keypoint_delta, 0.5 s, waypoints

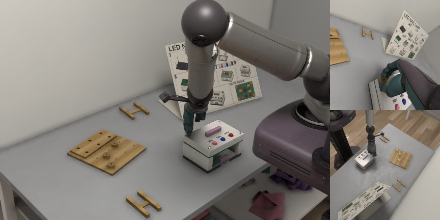R 106 777 1245, 0 100 2, 1 -2 100, 17, tips 15 31 124, 24 64 125, 6 64 124, -10 43 56, -22 41 51. Base. Camera 891, 2 49 87, 100 -3 0

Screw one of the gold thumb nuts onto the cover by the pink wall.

R501494501500500514499501484t499509498i499494498m500495498r500500500l500500500 B500500500
